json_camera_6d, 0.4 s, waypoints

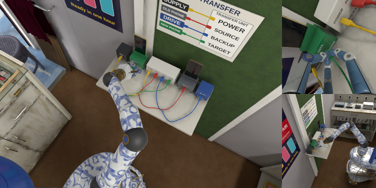R -43 -153 1216, 40 -34 85, -32 82 48, 4, tips 0 -6 143, 11 2 145, -13 2 146. Base. Camera 1089, 1 -41 -91
{"arm": {"position": [-0.043, -0.153, 1.216], "rotation": [0.860, 0.462, -0.215, -0.319, 0.817, 0.480], "gripper": 0.004, "thumb": [0.000, -0.006, 0.143], "index": [0.011, 0.002, 0.145], "middle": [-0.013, 0.002, 0.146]}, "base": [0.000, 0.000, 0.000]}

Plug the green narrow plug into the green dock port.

{"arm": {"position": [-0.039, -0.160, 1.219], "rotation": [0.860, 0.462, -0.215, -0.319, 0.817, 0.480], "gripper": 0.000, "thumb": [0.000, -0.003, 0.141], "index": [-0.003, -0.001, 0.138], "middle": [0.002, -0.001, 0.139]}, "base": [0.000, 0.000, 0.000]}
